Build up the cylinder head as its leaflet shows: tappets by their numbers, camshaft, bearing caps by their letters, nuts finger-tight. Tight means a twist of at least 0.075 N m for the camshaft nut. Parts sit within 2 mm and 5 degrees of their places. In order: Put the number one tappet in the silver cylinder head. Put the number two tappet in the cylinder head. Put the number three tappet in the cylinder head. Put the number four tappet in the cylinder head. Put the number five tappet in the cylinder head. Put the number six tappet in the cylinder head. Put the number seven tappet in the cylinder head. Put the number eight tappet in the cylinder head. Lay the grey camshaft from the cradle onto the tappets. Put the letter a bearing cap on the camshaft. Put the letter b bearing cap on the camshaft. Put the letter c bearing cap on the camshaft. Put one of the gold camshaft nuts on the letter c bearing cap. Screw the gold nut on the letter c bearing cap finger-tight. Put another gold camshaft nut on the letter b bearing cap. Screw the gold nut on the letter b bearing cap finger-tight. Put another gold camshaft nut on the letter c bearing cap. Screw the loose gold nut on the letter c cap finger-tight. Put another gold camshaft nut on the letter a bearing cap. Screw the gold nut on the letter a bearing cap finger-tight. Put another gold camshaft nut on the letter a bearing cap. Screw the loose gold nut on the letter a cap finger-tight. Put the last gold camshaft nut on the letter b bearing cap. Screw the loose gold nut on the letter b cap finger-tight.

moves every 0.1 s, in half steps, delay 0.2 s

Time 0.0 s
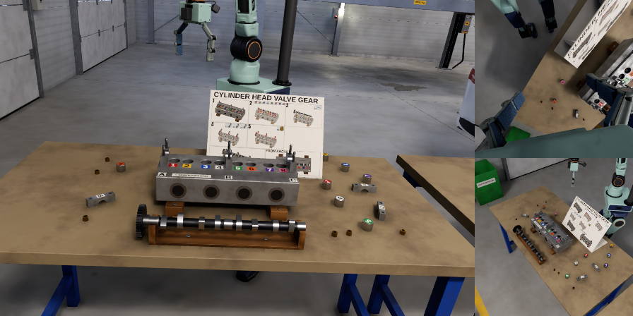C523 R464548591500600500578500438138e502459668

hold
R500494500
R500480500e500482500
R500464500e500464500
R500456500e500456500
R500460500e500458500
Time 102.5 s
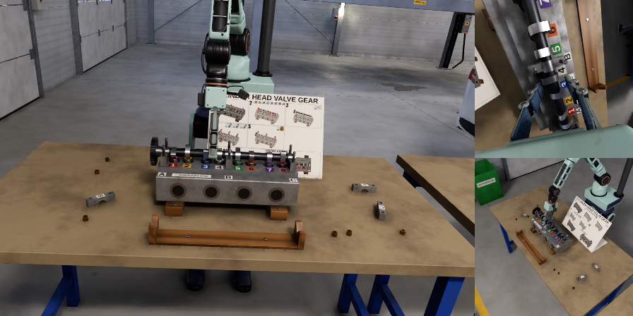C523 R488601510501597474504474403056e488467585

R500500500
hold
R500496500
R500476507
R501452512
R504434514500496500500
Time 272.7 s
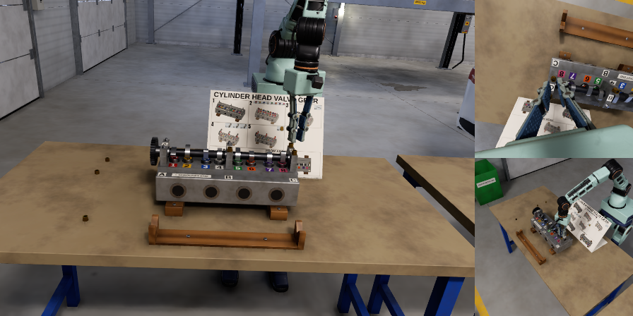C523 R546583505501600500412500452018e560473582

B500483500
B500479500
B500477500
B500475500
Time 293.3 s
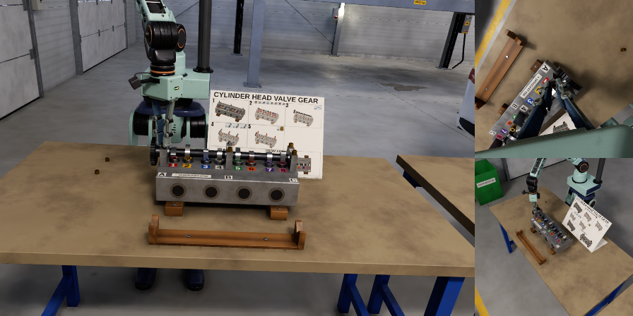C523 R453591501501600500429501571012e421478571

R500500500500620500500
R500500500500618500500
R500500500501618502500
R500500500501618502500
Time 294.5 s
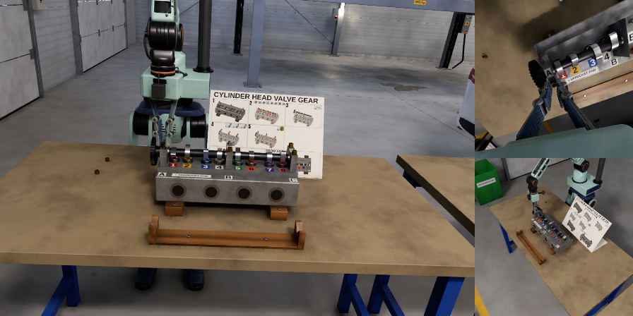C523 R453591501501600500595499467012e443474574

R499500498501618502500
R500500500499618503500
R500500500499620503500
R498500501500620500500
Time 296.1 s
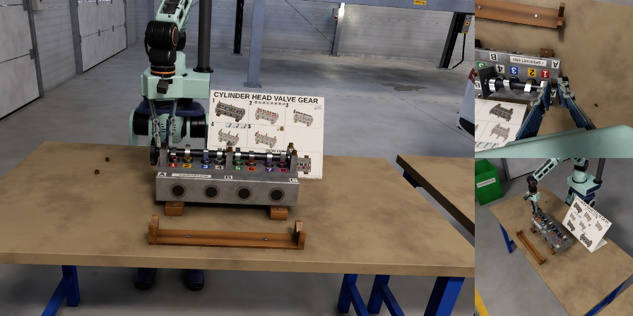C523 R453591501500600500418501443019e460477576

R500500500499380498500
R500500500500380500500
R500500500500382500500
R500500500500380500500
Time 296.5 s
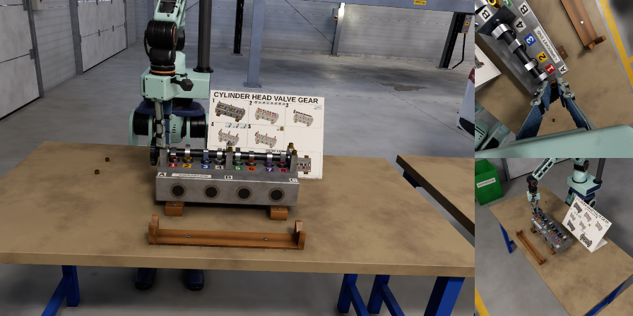C523 R453591501501600500493500400019e453475576

R500500500500382500500
R500500500500380500500
R500500500500380500500
R500500500502380499500
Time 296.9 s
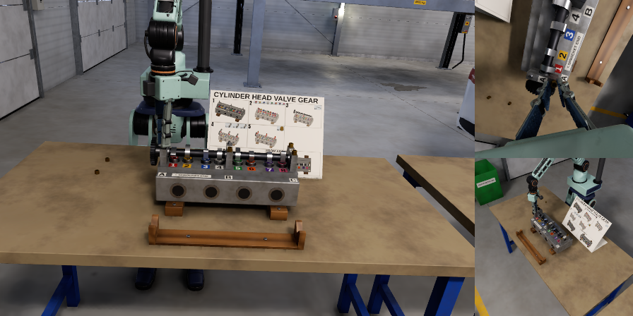C523 R453591501500600500581500441019e445474575

R500500500502380499500
R500502500500380500500
R500500500500380500500
R500500500500380500500
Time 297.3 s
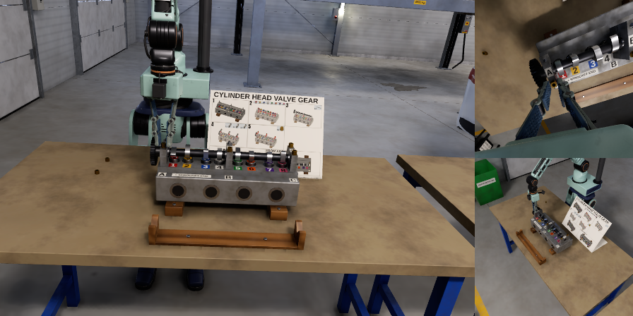C523 R453591501500600500599500516019e438474574

R500500500500380500500
R500500500500382500500
R500500500500382500500
R500500500500380500500
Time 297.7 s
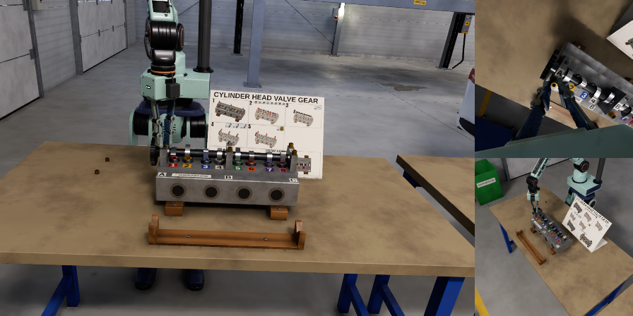C523 R453591501500600500549500587019e431475573

R498502501502378499500
R498502501502378499500
R500500500499380498500
R502500499499378498500
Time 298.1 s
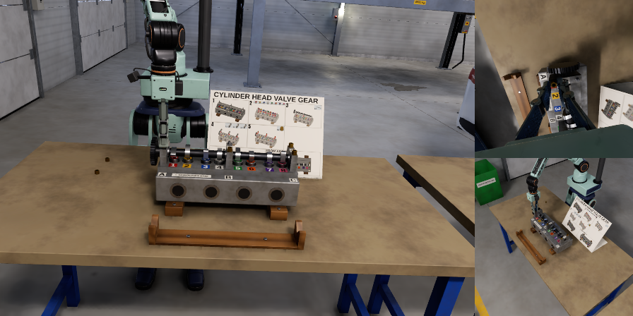C523 R453591501500600500463500593019e423478571

R500500500500380500500
R500502500500380500500e461522492
R500502500500382500500
R500502500500390500489
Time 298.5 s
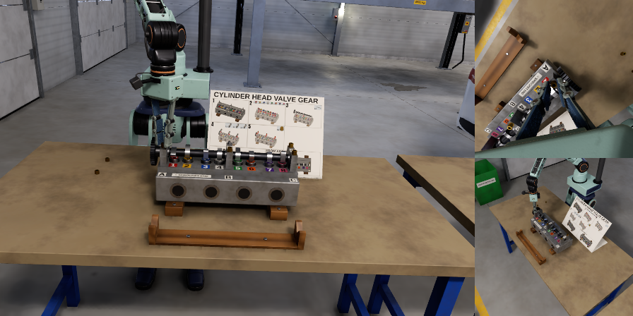C523 R453591501500600500404500528019e415481570

R500500500500430500500
hold
R500500500500496500500
hold
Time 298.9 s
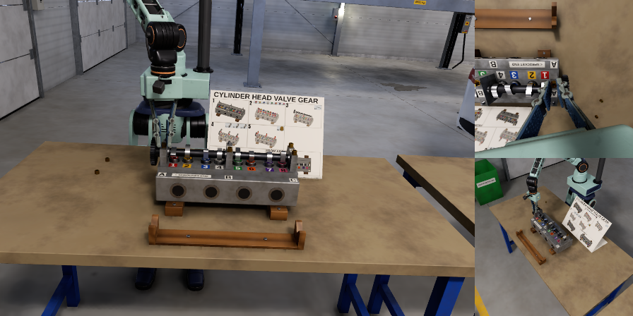C523 R453591501500600500406500465013e411484569

hold
hold
hold
R500500500500550500500
R500500500500600500500
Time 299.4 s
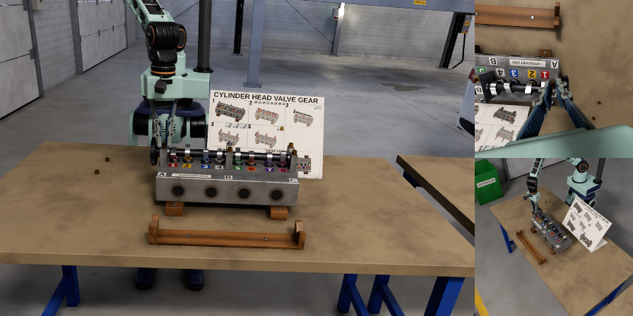C523 R453591501500600500406500465012e411484569

R500500500500620500500
R500500500500622500500
R500500500500620500500
R500500500500622500500
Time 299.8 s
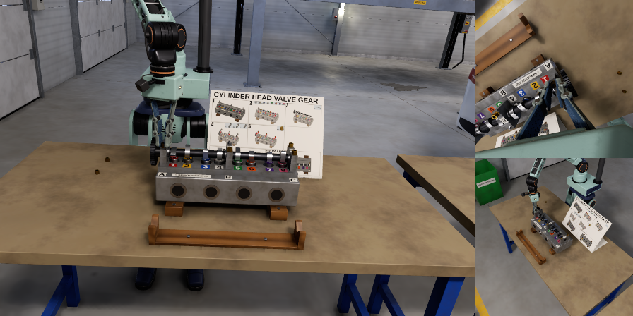C523 R453591501501600500410501543012e417480570

R500500500501622502500
R500500500501618502500
R500500500501620502500
R500500500500618500500
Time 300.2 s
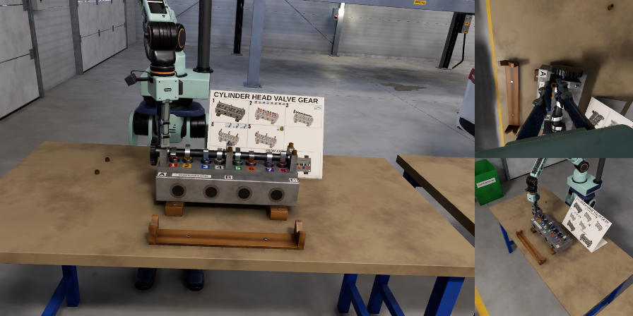C523 R453591501501600500479500598012e425477572

R500500500500620500500
R500500500501618502500
R500500500501622502500
R500500500500620500500
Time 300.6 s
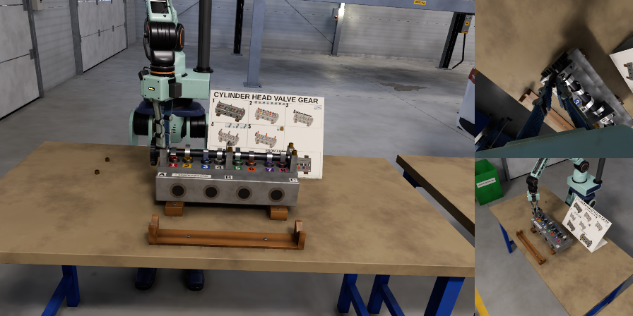C523 R453591501501600500562500578012e433475573

R500500500500622500500
R500500500500618500500
R500498500500620500500e528498503
R500498500501618502500
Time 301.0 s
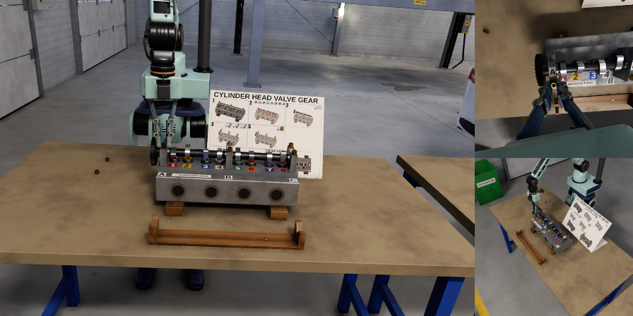C523 R453591501501600500600499499012e441474574

R500498500500618500500
R500498500500620500500
R500498500500620500500
R500498500500620500500
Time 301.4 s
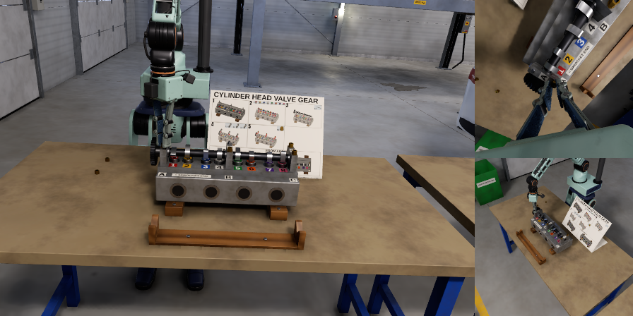C523 R453591501501600500562499422012e447474575

R500498500501620502500
R500498500501620502500
R500498500500620500500
R500498500500620500500
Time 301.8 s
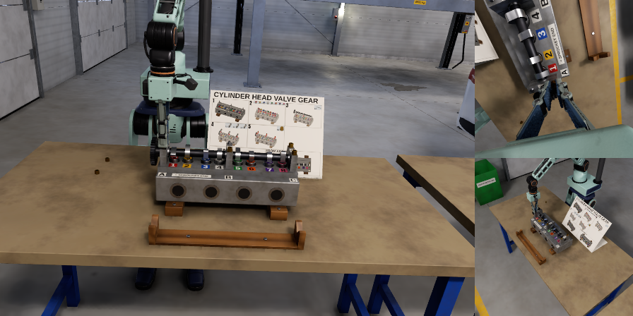C523 R453592501501600500478500403012e455476576

R500498500501622502500
R500498500501612502510
R500498500498570501506
R498500501498526501500
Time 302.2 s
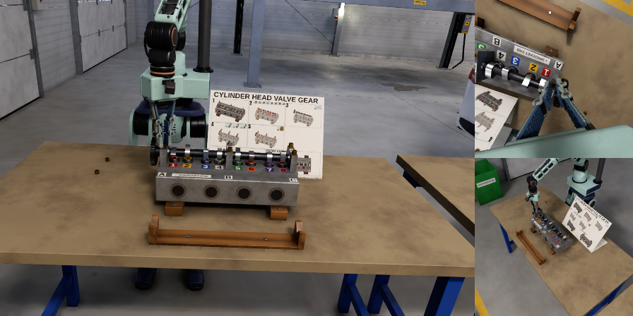C523 R453592501501600500411501454014e462478576

R498502501501504502500
R500500500501492502500
R500498500500450500500
R498496501500404500500
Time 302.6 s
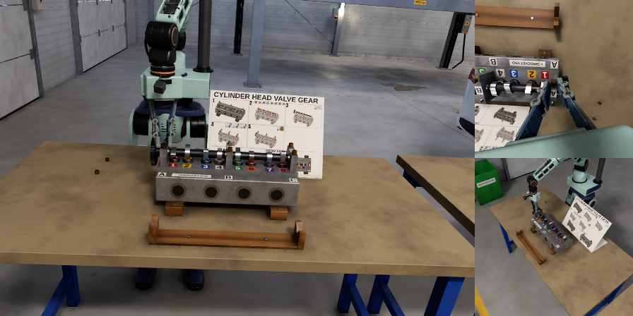C523 R453591501500600500407500463019e464478577

R498498501500382500500
R500500500500380500500
R502500499500378500500
R500500500500380500500
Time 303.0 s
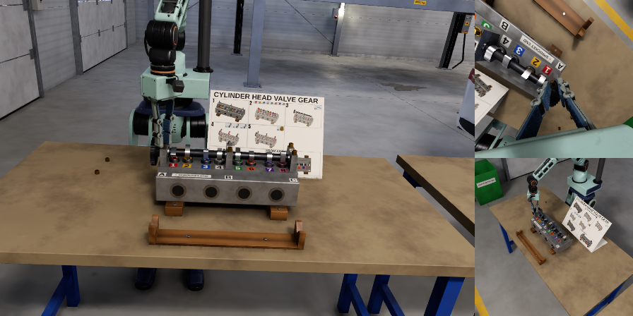C523 R453591501500600500472500404019e457475576

R500500500500382500500
R500500500500382500500
R500500500502382499500
R500500500502378499500
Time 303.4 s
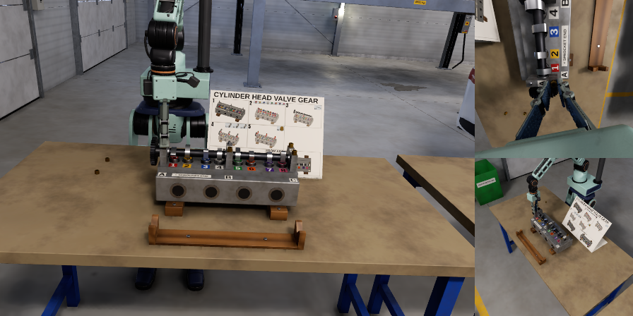C523 R453591501500600499557499418019e449474575

R500500500500382500500
R500500500500380500500
R500500500500378500500
R500500500500380500500
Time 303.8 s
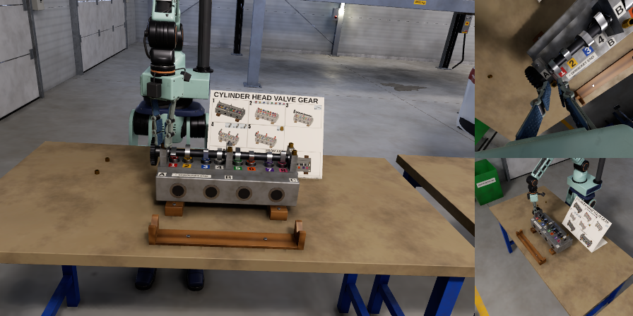C523 R453591501500600500598500482019e442474574

R500500500500380500500
R500500500500382500500
R500500500500380500500
R498500501500380500500
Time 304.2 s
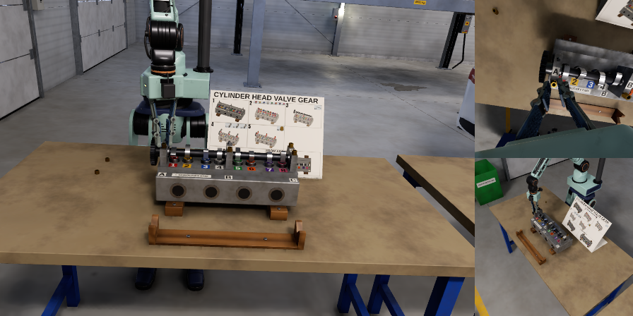C523 R453591501500600500575500566019e434474573

R500500500500380500500
R500500500500380500500
R500502500502382499500
R500502500502380499500
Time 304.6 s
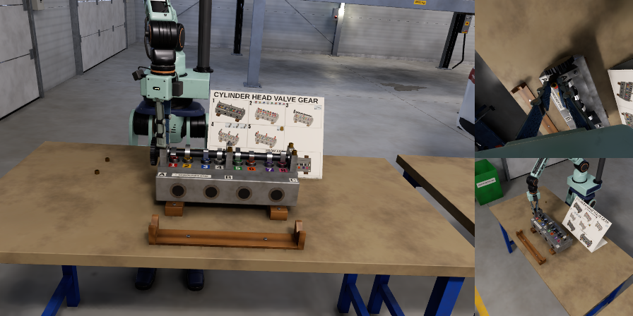C523 R453590501500600499496501600019e427476572

R500500500500380500500
R501500502500380500500e459516496
R500502500499380498500
R499504498499378498500
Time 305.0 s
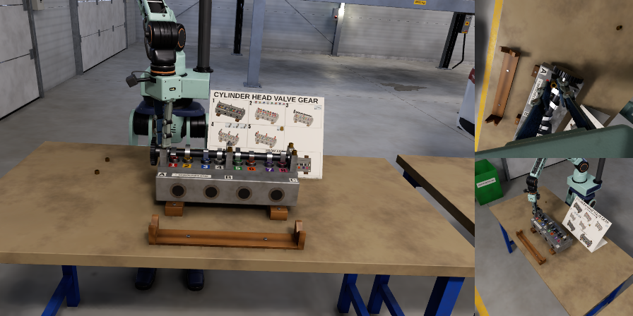C523 R453591501500600500420500559019e419479570

R500504500500380500500
R501502502500390500489
R500500500500432500500
R500500500500476500500
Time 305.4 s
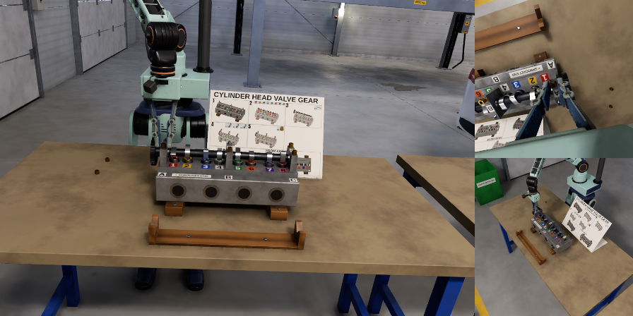C523 R453591501501600500405500469014e411484569

hold
hold
hold
hold
hold
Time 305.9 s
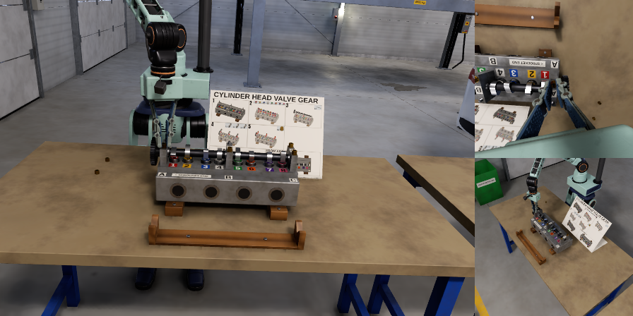C523 R453591501500600500406500465012e411484569

R500500500500550500500
R500500500500598500500
R500500500500616500500
R500500500500618500500
R500500500500618500500
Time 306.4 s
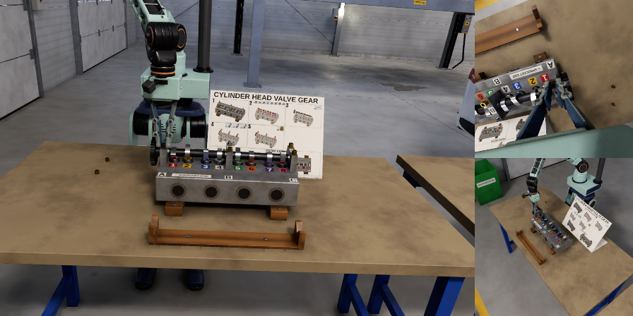C523 R453591501501600500402501521012e415481570

R499500498501618502500
R499500498501618502500
R500500500501620502500
R500500500500616500500
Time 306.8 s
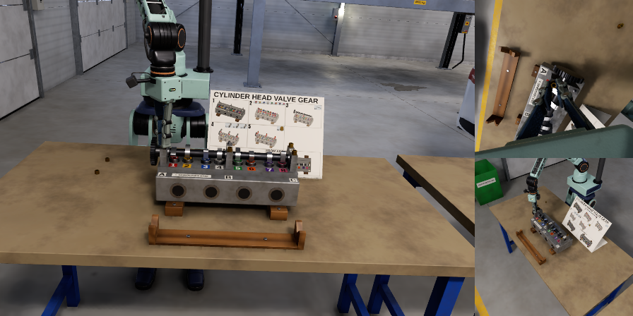C523 R453591501501600500455501589012e423478571

R500500500500618500500
R500500500501620502500
R500500500501620502500
R500500500501618502500
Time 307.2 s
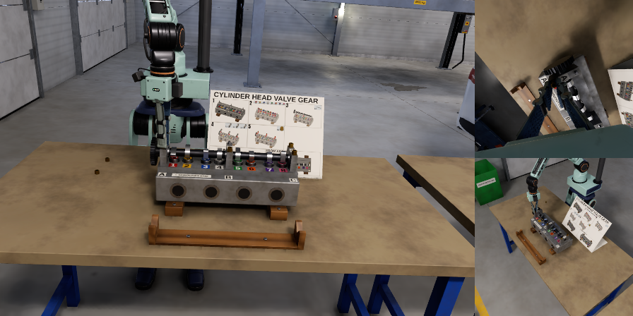C523 R453591501501600500539500592012e431475572

R498500501500616500500
R498500501500616500500
R500500500501618502500
R500500500501620502500
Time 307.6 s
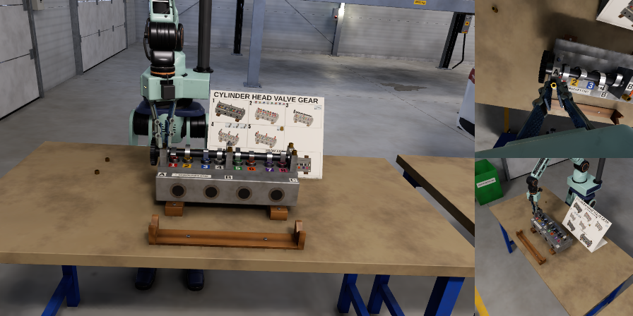C523 R453592501501600499596499529012e438474574

R500500500500616500500
R500500500500616500500
R500500500500620500500
R500500500500620500500e527502504
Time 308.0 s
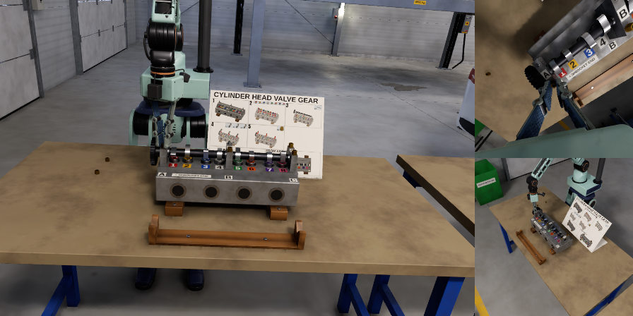C523 R453592501501600500583499445012e446474575

R500500500500618500500
R500500500500618500500
R500500500501616502500
R500500500501618502500
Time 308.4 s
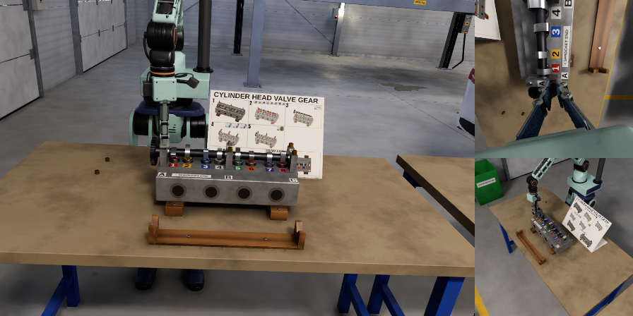C523 R453592501501600500510500400012e452475575

R500498500500614500500
R500498500500596500500
R500498500500576500500
R500498500500558500500
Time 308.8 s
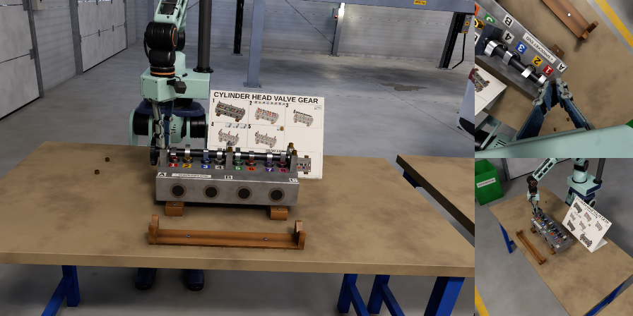C523 R453592501501600500429501430012e459477576

R500498500501548502500
R500498500501542502500
R500498500500536500500
R500498500498528501500
